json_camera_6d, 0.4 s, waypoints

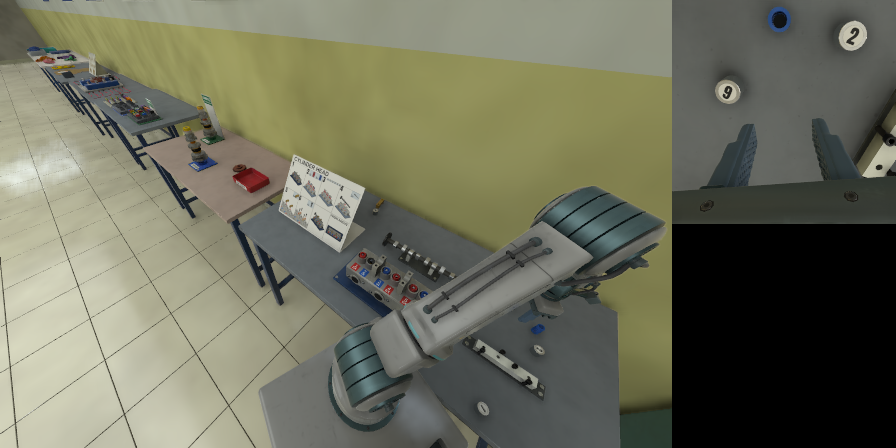R 578 269 699, 0 71 70, -28 67 -68, 46. Base. Head -29 45. Camera 779, 0 -71 -70
{"arm": {"position": [0.578, 0.269, 0.699], "rotation": [0.960, 0.199, -0.196, -0.280, 0.675, -0.683], "gripper": 0.046}, "base": [0.000, 0.000, 0.000], "head": [-0.510, 0.778]}

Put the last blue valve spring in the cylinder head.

{"arm": {"position": [0.667, 0.308, 0.695], "rotation": [0.897, 0.312, -0.315, -0.443, 0.630, -0.637], "gripper": 0.046}, "base": [0.000, 0.000, 0.000], "head": [-0.510, 0.778]}
